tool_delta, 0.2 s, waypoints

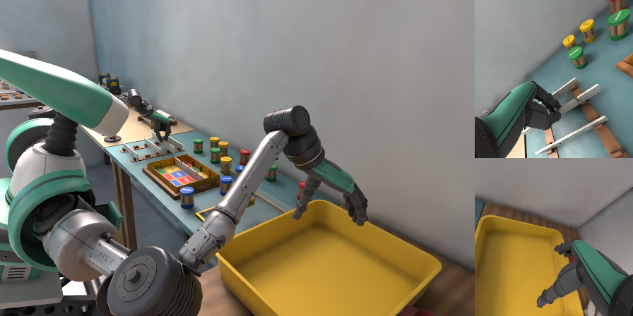R 194 352 551, 0 100 0, 100 0 8, 96, tips 15 -12 123, 21 106 124, 4 106 125, -13 107 122, -28 104 102. L -309 496 1336, 0 100 1, -79 0 -62, 0, tips 15 -39 124, 25 -52 126, 6 -53 125, -10 -40 62, -21 -39 56. Base. Camera 541, 2 39 92, 100 -4 0

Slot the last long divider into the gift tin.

R500500500 L508503465500500500500t501488496i498509497m500504498r500500499l500499499 B500500500
